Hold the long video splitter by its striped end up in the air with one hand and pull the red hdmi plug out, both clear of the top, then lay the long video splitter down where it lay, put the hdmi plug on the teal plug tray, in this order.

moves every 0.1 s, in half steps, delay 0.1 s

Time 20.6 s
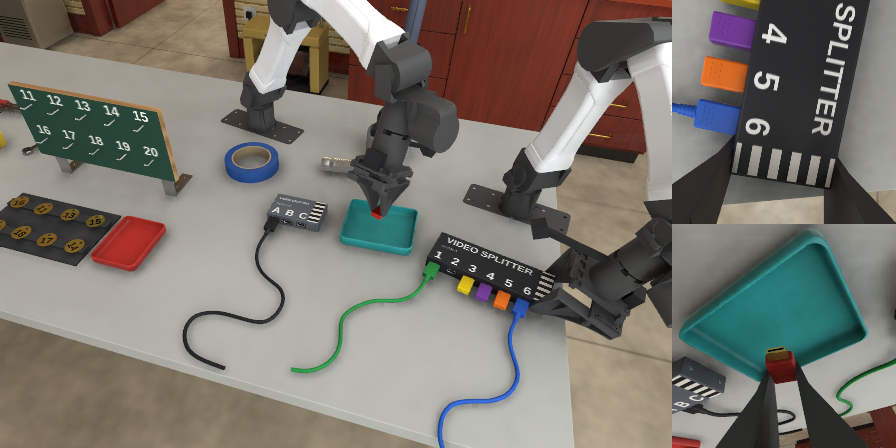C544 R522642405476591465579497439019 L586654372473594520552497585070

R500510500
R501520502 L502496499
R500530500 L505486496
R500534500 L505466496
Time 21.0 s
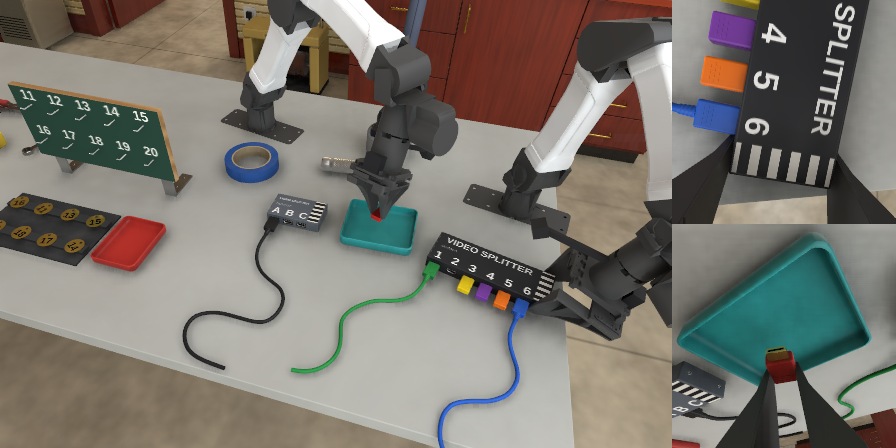C544 R522644405476591465579497439019 L586654372473594520552497585075

R503534500 L505446496
R500528500 L503422498
R500522500 L500406497
R501516502 L499410498
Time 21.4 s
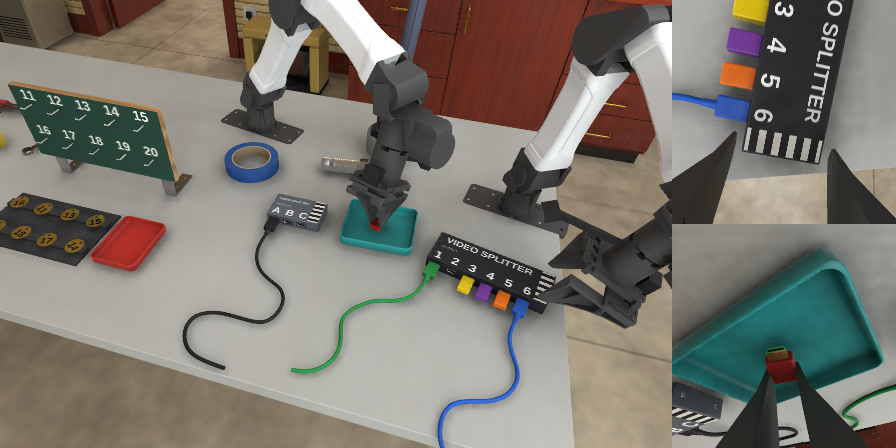C544 R522650405476591465579497439019 L587643371473594520552497585075

R500512500 L500428500
L501456502
R503502500500500500513
L500494500
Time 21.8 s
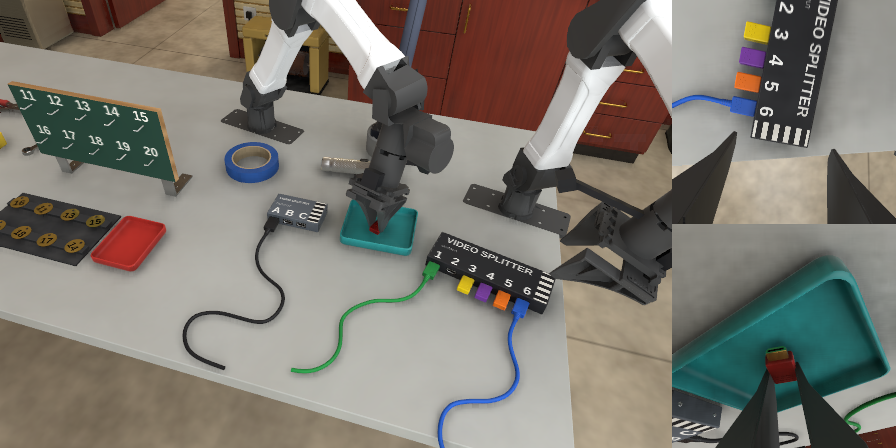C544 R522652405476591465579497439019 L587631371473594520552497585075

hold
hold
R500500500
R500492500
R500482500500500500505
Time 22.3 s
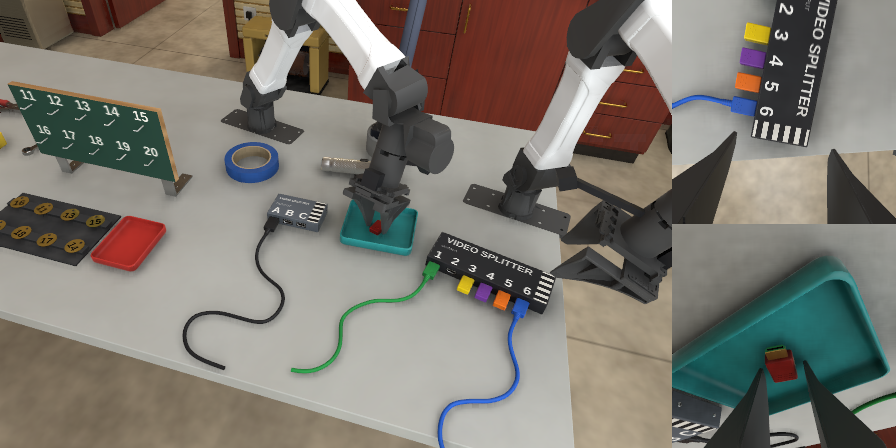C544 R522652405476591465579497439032 L587631371473594520552497585075

R498464501
R500444503500500500503
R501426502
R501418502
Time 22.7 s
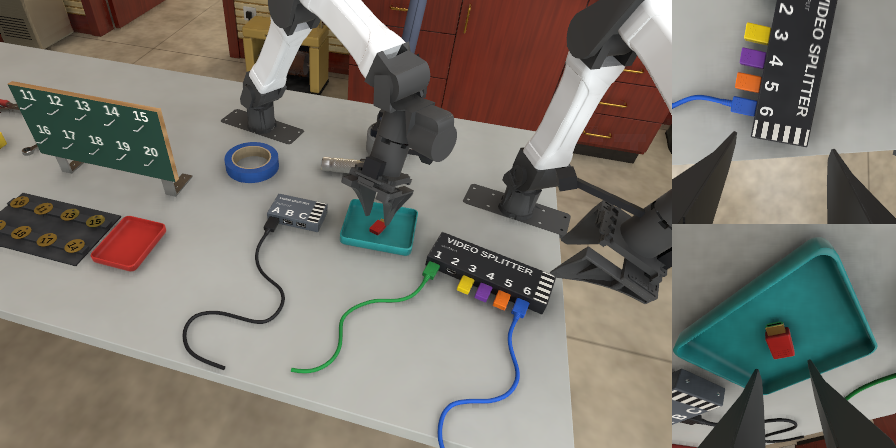C544 R522644405476591465579498439039 L587631371473594520552497585075

R501426502
R498444501
R500466500
hold
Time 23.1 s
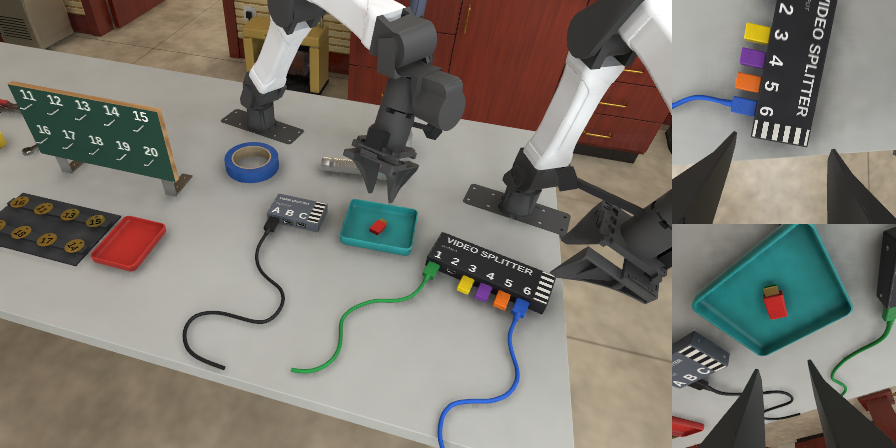C544 R522632405476591465579498439039 L587631371473594520552497585075

R500496500
hold
hold
hold
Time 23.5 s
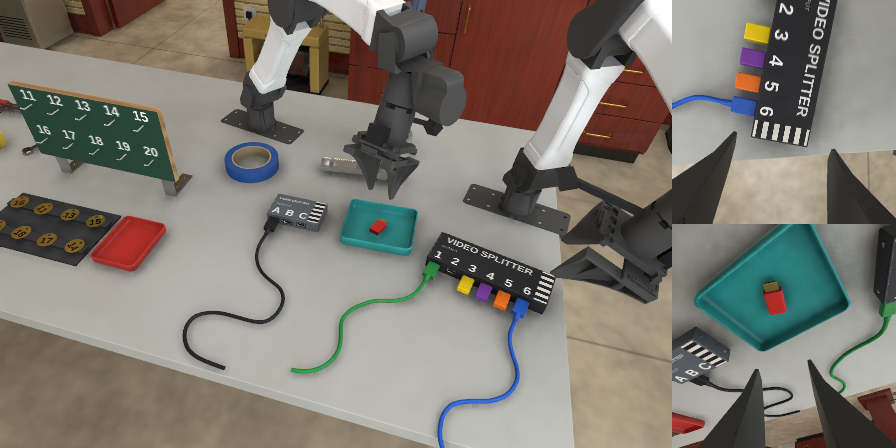C544 R522631405476591465579498439039 L587631371473594520552497585075

hold
hold
hold
hold
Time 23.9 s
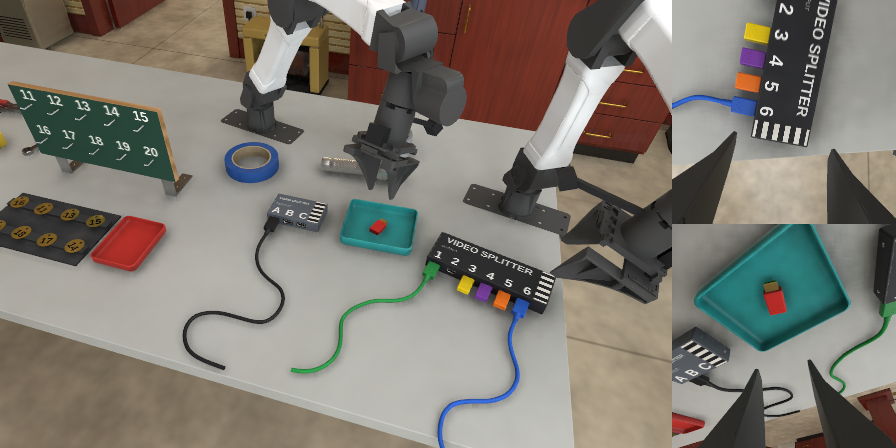C544 R522631405476591465579498439039 L587631371473594520552497585075

done
